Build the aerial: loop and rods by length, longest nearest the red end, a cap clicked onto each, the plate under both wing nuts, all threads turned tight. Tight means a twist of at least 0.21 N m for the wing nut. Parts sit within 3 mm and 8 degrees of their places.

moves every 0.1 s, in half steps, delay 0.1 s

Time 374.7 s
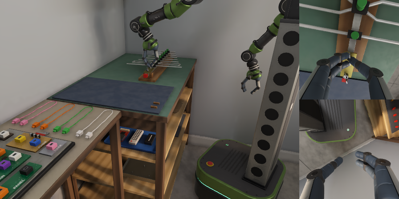C526 R664654597491599508425488565030t500476646i512523647m488523647e688521576 L500602576499600501595501468000t500508645i512492646m488494646e549507539

L502500501498630501500
L502500501498630499500
L502500501498630501500
L502500501499630502500
L502500501499628502500
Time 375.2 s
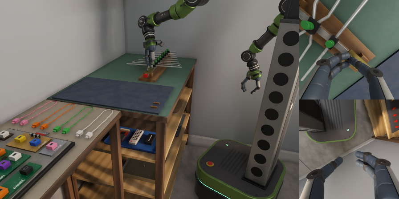C526 R664654597491599508425488565030t500476646i512523647m488523647e688521576 L501602576500600500523500403000t500508645i512492646m488494646e555508543

L502500501499620502500
L502500501499608502500
L502500501499584504500
L502500501499562504500t500494497i500505498
L500498500499536502500t500498499i500502499m500501499
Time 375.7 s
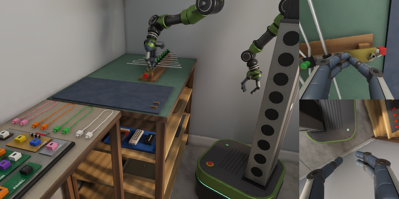C526 R664654597491599508425488565030t500476646i512523647m488523647e688521576 L501602576500600500445500417000t500508645i512492646m488494646e569517535

Lt500501500i500499500m500499500
L500486500502496501500t500502500i500498500m500498500
L500476500502478501500t500503500i500497500m500496500
L500474500502452501500m500497500
L500480500500428500500t500502500i500499500m500496500
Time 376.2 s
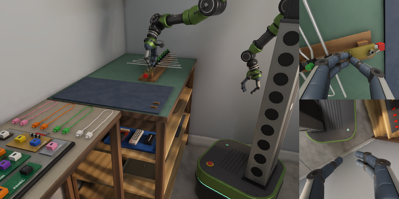C526 R664654597491599508425488565030t500476646i512523647m488523647e688521576 L501600576499600500442500418003t500511645i512490646m488492646e571518533

L500486500500402500500t500502500
L501492498500382500500i500499500
L501496498501372498500
L501496498501370498500
L499496496501368498500
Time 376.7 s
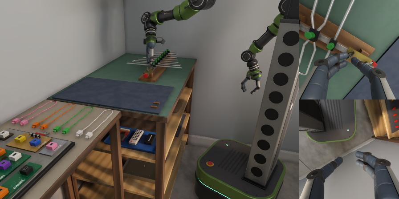C526 R664654597491599508425488565030t500476646i512523647m488523647e688521576 L501598576499600501522501402007t500513645i512488646m488489646e561512540

L499498496501368498500
L500498494501368498500
L501498496502368499500
L501498496502368499500
L503498497502368499500
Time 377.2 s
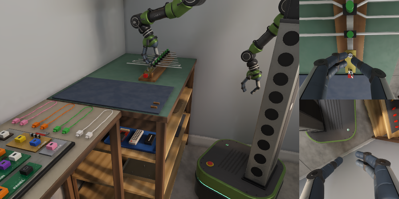C526 R664654597491599508425488565030t500476646i512523647m488523647e688521576 L500598576499600500595501469008t500513645i512488646m488488646e551508539

L501498496501368498500
L503498495501370498500
L503498497502380501500
L505498497502392501500
L504498499502416501500
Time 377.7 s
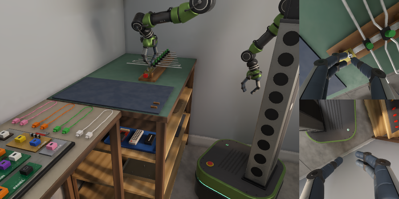C526 R664654597491599508425488565030t500476646i512523647m488523647e688521576 L500598575499600500578501562008t500513645i512488646m488488646e559515529

L504498499502438501500
L502498499502466501500
hold
hold
L502500499500500500500
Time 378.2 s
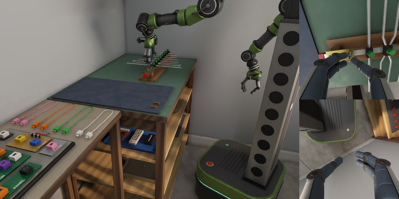C526 R664654597491599508425488565030t500476646i512523647m488523647e688521576 L500598575499600500551500586008t500513645i512488646m488488646e567519524

hold
L502500501
L502510501
L502520501
L502524499498500499500
L502520501t500497500i500503500m500503500
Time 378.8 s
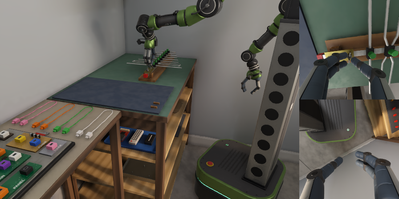C526 R664654597491599508425488565030t500476646i512523647m488523647e688521576 L500600575500600500551500586008t500513645i512488646m488488646e566519524

L502512501t500496500i500504500m500504500
Lt500496500
Lt500496500i500504500m500504500
L501498498502504501500t500496500i500504500m500504500
L501500498500516500500t500501500i500504500m500499500
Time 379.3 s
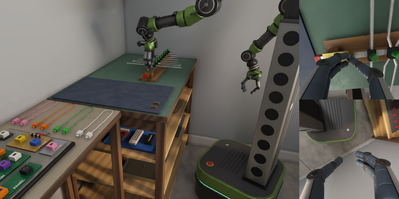C526 R664654597491599508425488565030t500476646i512523647m488523647e688521576 L501602576500600499551501586000t500509645i512492646m488492647e565518525

L501500498500532500500t500497499i500501499m500502499
L500500500500558500500t500494497i500503498m500504498
L502500501500582500500t500491496i500505497m500506498
L500500500500604500500i500507497m500505498
L500500500498618499500
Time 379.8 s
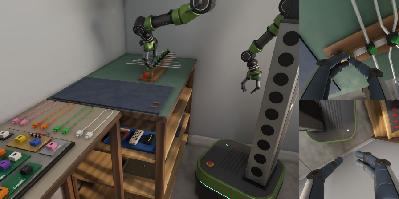C526 R664654597491599508425488565030t500476646i512523647m488523647e688521576 L500603576499600500580501559000t500508645i512492646m488494646e559515528

L500500500498626499500
L499500502498628499500
L499500502498628499500
L502500501498630499500
L502500501498630499500
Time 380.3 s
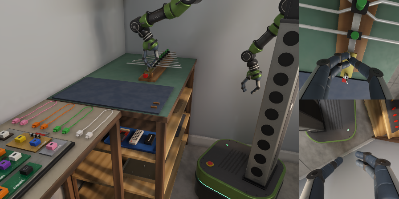C526 R664654597491599508425488565030t500476646i512523647m488523647e688521576 L500603576500600500594500467000t500508645i512492646m488495646e548506540

L502500501500630500500
L502500501500628500500
L502500501500630500500
L502500501499630502500
L502500501499628502500
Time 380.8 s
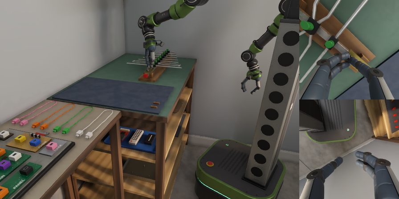C526 R664654597491599508425488565030t500476646i512523647m488523647e688521576 L501603576501600500523500403000t500508645i512492646m488495646e554508544

L502500501499620502500
L502500501499606502500
L502498501499584502500
L500498500501560502500t500494498i500505498m500502499
L500498500501536502500t500498499i500502499m500501499
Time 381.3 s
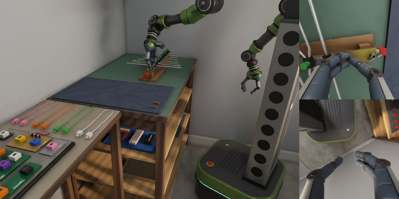C526 R664654597491599508425488565030t500476646i512523647m488523647e688521576 L501603576501600499445500417000t500508645i512492646m488495646e568517536

Lt500501500i500499500m500499500
L500488500499496502500t500502500i500498500m500498500
L500476500499478502500t500503500i500497500m500497500
L499472502500452500500
L502478501502428501500m500497500
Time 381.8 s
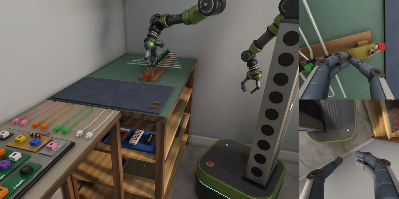C526 R664654597491599508425488565030t500476646i512523647m488523647e688521576 L501600576500600500443499418003t500511645i512490646m488492646e571518534

L501488498500402500500t500501500m500497501
L499492498500384500500t500501500m500497501
L499496498501372498500
L499496498501370498500
L499498496501368498500
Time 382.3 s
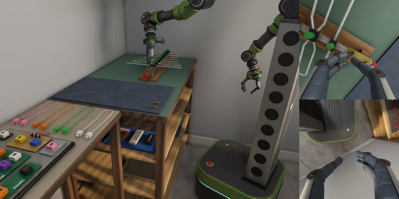C526 R664654597491599508425488565030t500476646i512523647m488523647e688521576 L501598577500600501522501402007t500512645i512488647m488489646e560512541

L499498496500368500500
L501498496498368499500
L501498496500368500500
L501496496501368498500
L501498496502368499500
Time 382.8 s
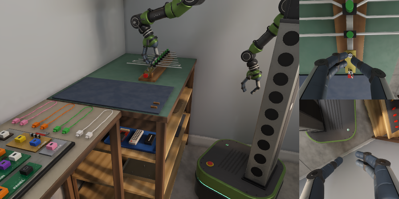C526 R664654597491599508425488565030t500476646i512523647m488523647e688521576 L500598576499600499595501468007t500513645i512488647m488489646e551507540

L503498497502368499500
L503498497502370501500
L505498497500380500500
L505498497500392500500
L505498497502416501500
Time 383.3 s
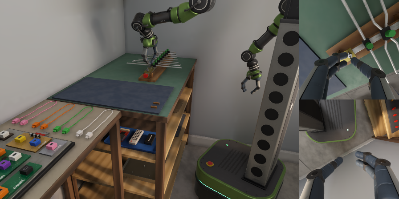C526 R664654597491599508425488565030t500476646i512523647m488523647e688521576 L500598576500600499578501562007t500513645i512488647m488489646e559515529

L502498499502440501500
L502500499502466501500
hold
hold
L502498499500500500500
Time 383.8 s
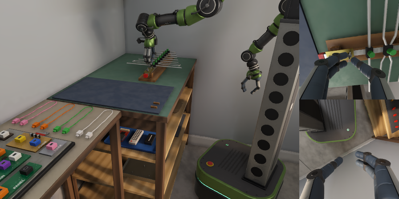C526 R664654597491599508425488565030t500476646i512523647m488523647e688521576 L500598576500600500551500586007t500513645i512488647m488489646e566519524

hold
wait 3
L502510501
L502520501500498500500
L502524501
L500520500t500497500i500504500m500504500
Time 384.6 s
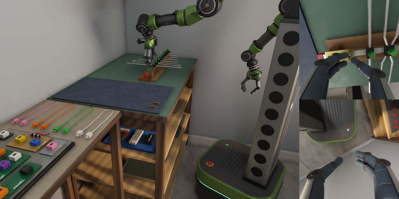C526 R664654597491599508425488565030t500476646i512523647m488523647e688521576 L501600576500600500551500586007t500513645i512488647m488489646e566519525

L500512500t500496500i500505500
Lt500496500i500505500m500505500
Lt500496500i500505500m500505500
Lt500497499i500503499m500502499
L502500499500502500500t500490495i500508496m500508496
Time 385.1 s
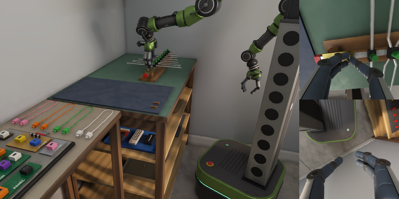C526 R664654597491599508425488565030t500476646i512523647m488523647e688521576 L500603576500600500550500586000t500509646i512493647m488493647e565518525

L502500499500506500500t500483490i500514492m500514492
L501500498500514500500t500481489i500516492m500516492
L501500498500526500500t500480489i500516492m500516492
L501500498500552500500i500517492
L500500500499576502500t500479488i500518491m500516492
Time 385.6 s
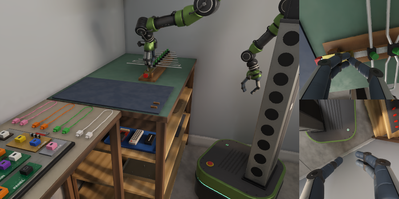C526 R664654597491599508425488565030t500476646i512523647m488523647e688521576 L500603576500600500560500580000t500508644i512494646m488494646e563517526

L500500500499594502500
L500500500500602500500
L500500500498604499500
L500500500498606499500
L500500500498606499500
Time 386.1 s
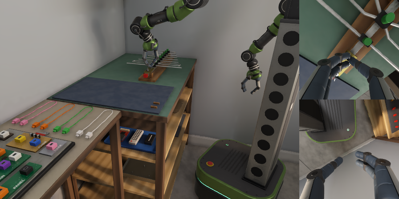C526 R664654597491599508425488565030t500476646i512523647m488523647e688521576 L500603576500600500598500519000t500508644i512494646m488494646e552511534

L500500500500606500500
L500500500499604502500
L499500502499604502500
L499500502499606502500
L499500502499606502500
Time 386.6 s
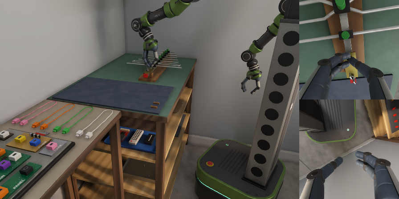C526 R664654597491599508425488565030t500476646i512523647m488523647e688521576 L501603576500600500581500442000t500508644i512494646m488495646e547504543

L499500502499606502500
L499500502499606502500
L499500502499606502500
L501500502501606502500
L502500501501604502500
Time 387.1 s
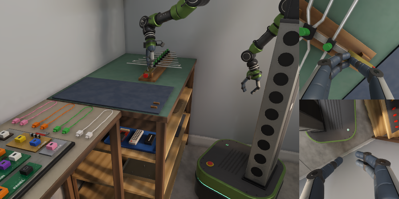C526 R664654597491599508425488565030t500476646i512523647m488523647e688521576 L501603576501600500513499401000t500508644i512494646m488495645e556509544

L500500500501606502500
L500500500501606502500
L500500500501606502500
L500500500501606502500i500519490m500514493
L500500500501604502500
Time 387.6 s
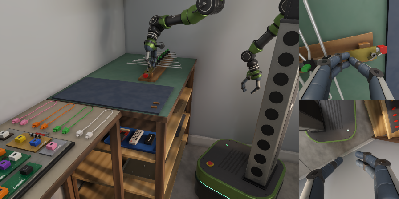C526 R664654597491599508425488565030t500476646i512523647m488523647e688521576 L501603576501600499437500423000t500508644i512493647m488496645e569517535

L500498500501598502500
L500498500501586502500i500522488m500511494
L500498500502562501500
L500498500502540501500
hold
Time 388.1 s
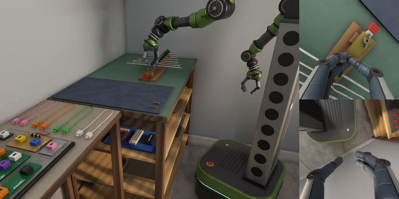C526 R664654597491599508425488565030t500476646i512523647m488523647e688521576 L501603576500600499403500476000t500508644i512490647m488497645e579522526

Li500525488m500510495
hold
hold
L502498501501478502500
L502498501501458502500t500484492i500520491m500507496
L500498500501462502500t500494498i500507498m500503499
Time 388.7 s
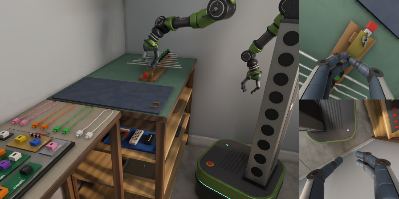C526 R664654597491599508425488565030t500476646i512523647m488523647e688521576 L501603576500600500403500477000t500508644i512490647m488497645e579522525

L500498500500480500500t500501500i500498500m500499500
Lt500502500i500496501m500499500
Lt500503499i500495500m500498499
Lt500503499i500495500m500498499
Lt500503500i500497500m500498499
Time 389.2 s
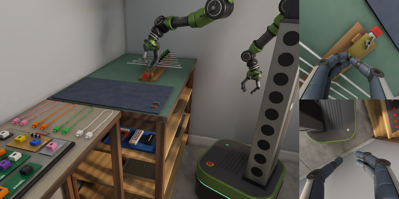C526 R664654597491599508425488565030t500476646i512523647m488523647e688521576 L501603576500600500408500460002t500510644i512488647m488494646e578521527

Lt500501500
Lt500501501m500496501
Lt500501501m500495501
L502498499t500502501i500501499
Li500501500m500497501
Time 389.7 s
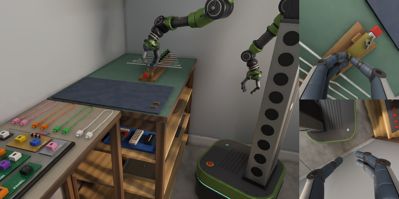C526 R664654597491599508425488565030t500476646i512523647m488523647e688521576 L501603576500600500408500461008t500513645i512486647m488490645e578521527

L502494499
L502482499
L502466499i500501499
L502454499t500497499i500504498m500502499
L503450497t500499500i500501499m500501500
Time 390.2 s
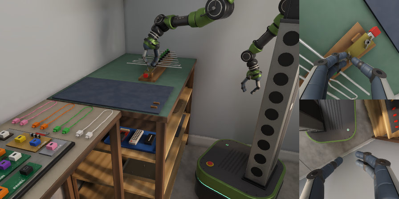C526 R664654597491599508425488565030t500476646i512523647m488523647e688521576 L501600576500600500408500461010t500514645i512487647m488487646e578522526

L501464498t500498500i500502500m500502500
Lt500496498i500504499m500504499
Lt500493497i500506498m500506498
Lt500502501i500498501m500499501
L502498499
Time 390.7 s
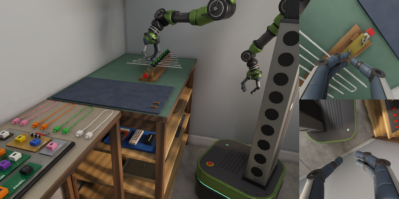C526 R664654597491599508425488565030t500476646i512523647m488523647e688521576 L501594576500600500408500461000t500509643i512492645m488491645e580522525

L502498499
B500501500
Lm500499500 B496508500
B491519500
B489526501
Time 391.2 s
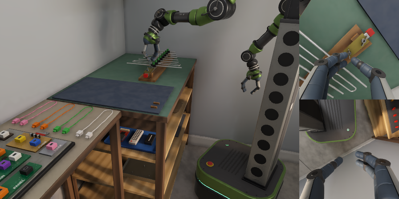C526 R664654596491599508425488565030t500476646i512523647m488523647e688521575 L501593576500600500408500461008t500513645i512488647m488489647e579522524

B491522501
hold
hold
hold
hold
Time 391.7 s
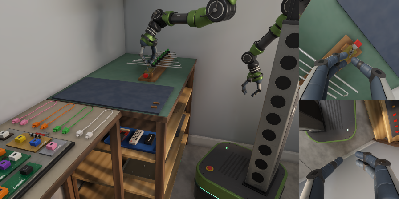C526 R661653586491599509425487565030t500476646i512523647m488523647e685521566 L497594564500600501408500460008t500513645i512488647m488488647e577522515

hold
hold
hold
hold
hold
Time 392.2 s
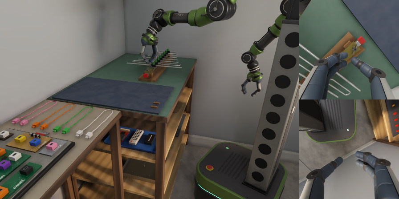C526 R661654588491599508425488565030t500476646i512523647m488523647e685521567 L498593567500600500408500460008t500513645i512488647m488488647e577522516

hold
hold
hold
L501498496500482500500
L500498494500464500500
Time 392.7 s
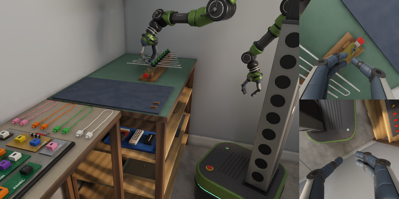C526 R661654588491599508425488565030t500476646i512523647m488523647e685521566 L498594567500600500408500460008t500513645i512488647m488488647e577522516

L498498493500444500500
L498500493500432500500
L498498493500426500500
L498498493500424500500
L498498493500424500500
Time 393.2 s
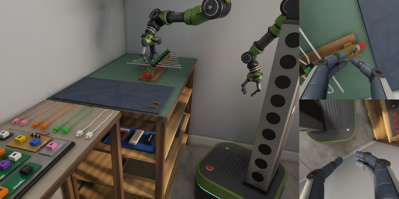C526 R661654588491599508425488565030t500476646i512523647m488523647e685521566 L498594565500600500432500427008t500513645i512488647m488488647e571520520

L500498494500424500500
L500498494502426501500
L500498494505426503500
L500498494509426506500
L500500492513426507500
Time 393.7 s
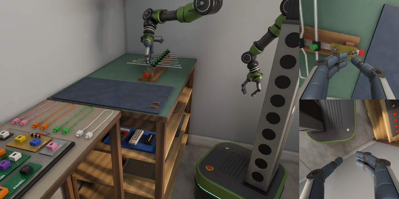C526 R661654588491599508425488565030t500476646i512523647m488523647e685521566 L497593564498600501485501401008t500513645i512488647m488488647e564516526

L500498494514426508500
L500500492516426508500
L502500494516426508500
L502502494517426507500
L500500494516426502500
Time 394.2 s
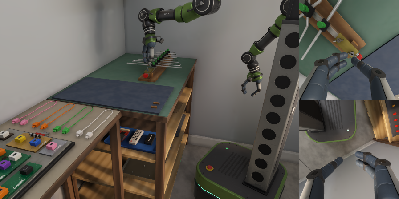C526 R661654587491599508425488565030t500476646i512523647m488523647e685521566 L497594563489599509541513410008t500513645i512488647m488488647e563517523

L500502494515426500500
L499502496512426495500
L499502496510426492500
L499502498507426489500
L501504496505426487500
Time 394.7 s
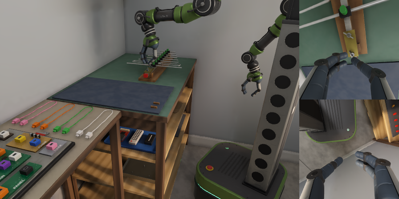C526 R661654587491599508425488565030t500476646i512523647m488523647e685521566 L496594562483598510584519449008t500513645i512488647m488488647e562517520

L501504498501428482500
L499506498497432479500
L498506499493448478500
L498510499491468479500
L500506500493486486500
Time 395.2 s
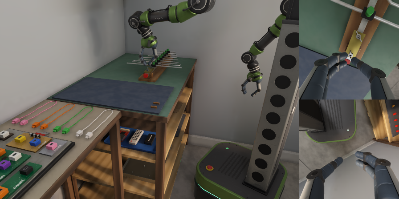C526 R661654587491599508425488565030t500476646i512523647m488523647e685521566 L496596562493600503600507500008t500513645i512488647m488488647e555514521

hold
hold
L502498499500500500500
hold
hold
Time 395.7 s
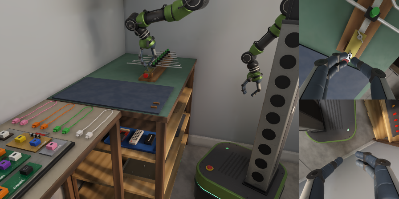C526 R661654587491599508425488565030t500476646i512523647m488523647e685521566 L496597562500600500600500506008t500513645i512488647m488488647e550511523

L502510501500498500500
L502520501500496500500
L502524499
L502520499t500496500i500504500m500505500
Lt500495500i500505500
